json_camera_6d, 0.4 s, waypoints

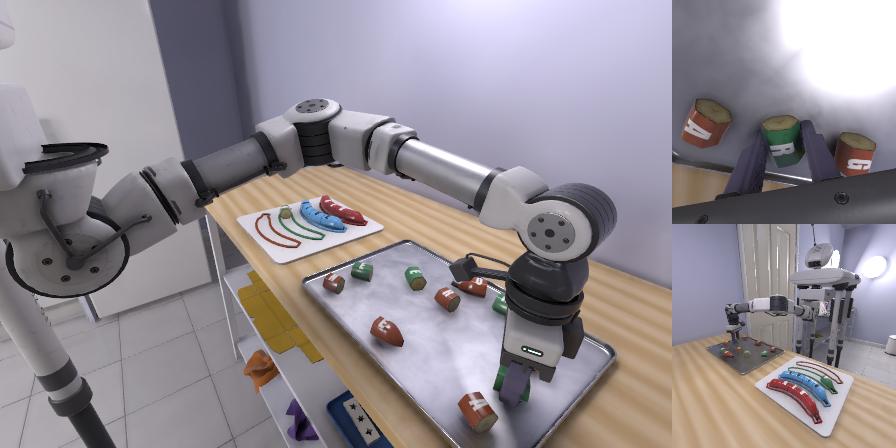R 222 199 402, 1 90 44, 50 -39 78, 33. Base. Camera 379, -2 -90 -43
{"arm": {"position": [0.222, 0.199, 0.402], "rotation": [-0.867, -0.208, 0.453, 0.498, -0.387, 0.776], "gripper": 0.033}, "base": [0.000, 0.000, 0.000]}

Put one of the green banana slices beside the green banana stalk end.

{"arm": {"position": [0.220, 0.180, 0.394], "rotation": [-0.869, -0.208, 0.450, 0.496, -0.387, 0.778], "gripper": 0.032}, "base": [0.000, 0.000, 0.000]}
